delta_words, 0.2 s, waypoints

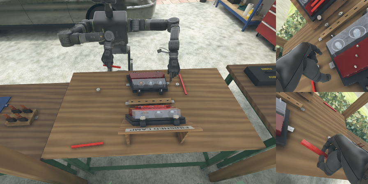R -213 688 812, 1 100 0, -20 0 -98, 2, tips 18 34 106, 18 58 107, 6 45 63, -10 43 56, -22 42 51. L 234 710 728, 0 100 0, -4 0 100, 47, tips 15 -5 125, 15 -89 126, 6 -43 74, -10 -40 66, -21 -39 60. Base. Camera 783, 0 77 63, 100 1 0

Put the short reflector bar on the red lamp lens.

R away 1 close 1t501507497i501493497m500499500r500500500l501499500 L away 1t500500500i500500500m500500500r500500500l500500500 B504499507
